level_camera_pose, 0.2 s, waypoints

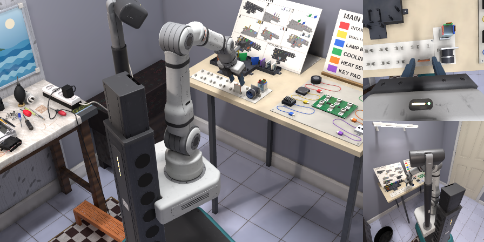R 166 1101 1855, 27 92 30, 73 1 -68, 44. Base. Camera 1968, -4 57 82, 100 7 0
R542775714527592530573501432044 B500500500

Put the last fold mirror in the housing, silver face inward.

R541777714527592530574501432044
